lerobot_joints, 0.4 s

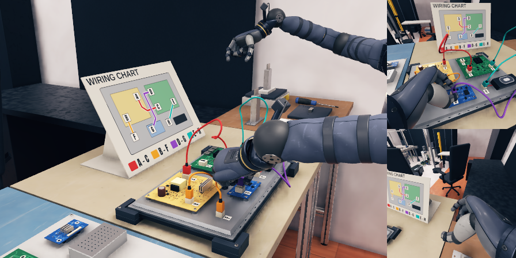R joints 96 68 -76 95 -86 59 -127, 602 -300 266, 12 60 -79, 98 -21 -2, 40, tips 15 9 124, 15 84 126, 7 44 74, -10 40 66, -22 39 59. L joints 95 87 -107 101 130 -42 -8, 484 349 75, -12 -57 -81, -98 21 -1, 4, tips 17 -33 124, 17 -59 126, 7 -46 63, -10 -43 56, -22 -42 51. Torso joints 635. Camera 383 1068 425, 26 -91 -31, -96 -28 0
{"right_j1.pos": 95.6, "right_j2.pos": 68.4, "right_j3.pos": -75.5, "right_j4.pos": 95.3, "right_j5.pos": -86.2, "right_j6.pos": 59.3, "right_j7.pos": -126.8, "right_grip.pos": 42, "right_thumb_x.pos": 15.4, "right_thumb_y.pos": 8.8, "right_thumb_z.pos": 124.3, "right_index_x.pos": 15.1, "right_index_y.pos": 84.3, "right_index_z.pos": 125.6, "right_middle_x.pos": 6.6, "right_middle_y.pos": 43.8, "right_middle_z.pos": 73.8, "right_ring_x.pos": -9.9, "right_ring_y.pos": 40.2, "right_ring_z.pos": 66.0, "right_little_x.pos": -21.6, "right_little_y.pos": 39.2, "right_little_z.pos": 59.2, "left_j1.pos": 94.8, "left_j2.pos": 86.5, "left_j3.pos": -106.9, "left_j4.pos": 101.0, "left_j5.pos": 129.6, "left_j6.pos": -41.7, "left_j7.pos": -8.1, "left_grip.pos": 4, "left_thumb_x.pos": 16.6, "left_thumb_y.pos": -33.1, "left_thumb_z.pos": 124.0, "left_index_x.pos": 16.9, "left_index_y.pos": -58.7, "left_index_z.pos": 125.6, "left_middle_x.pos": 6.5, "left_middle_y.pos": -45.5, "left_middle_z.pos": 63.0, "left_ring_x.pos": -10.4, "left_ring_y.pos": -42.8, "left_ring_z.pos": 55.6, "left_little_x.pos": -22.0, "left_little_y.pos": -41.8, "left_little_z.pos": 50.6, "t1.pos": 635.3}

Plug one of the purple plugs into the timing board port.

{"right_j1.pos": 95.6, "right_j2.pos": 68.1, "right_j3.pos": -75.6, "right_j4.pos": 95.0, "right_j5.pos": -86.3, "right_j6.pos": 59.4, "right_j7.pos": -126.8, "right_grip.pos": 42, "right_thumb_x.pos": 15.4, "right_thumb_y.pos": 8.7, "right_thumb_z.pos": 124.3, "right_index_x.pos": 15.2, "right_index_y.pos": 84.2, "right_index_z.pos": 125.5, "right_middle_x.pos": 6.6, "right_middle_y.pos": 44.0, "right_middle_z.pos": 74.1, "right_ring_x.pos": -10.0, "right_ring_y.pos": 40.3, "right_ring_z.pos": 65.2, "right_little_x.pos": -21.4, "right_little_y.pos": 38.9, "right_little_z.pos": 59.4, "left_j1.pos": 93.3, "left_j2.pos": 85.9, "left_j3.pos": -107.7, "left_j4.pos": 100.5, "left_j5.pos": 130.6, "left_j6.pos": -40.1, "left_j7.pos": -10.0, "left_grip.pos": 0, "left_thumb_x.pos": 17.2, "left_thumb_y.pos": -56.9, "left_thumb_z.pos": 115.0, "left_index_x.pos": 20.1, "left_index_y.pos": -34.6, "left_index_z.pos": 115.2, "left_middle_x.pos": 6.5, "left_middle_y.pos": -44.6, "left_middle_z.pos": 63.6, "left_ring_x.pos": -10.7, "left_ring_y.pos": -43.1, "left_ring_z.pos": 55.5, "left_little_x.pos": -21.6, "left_little_y.pos": -41.7, "left_little_z.pos": 50.5, "t1.pos": 634.9}
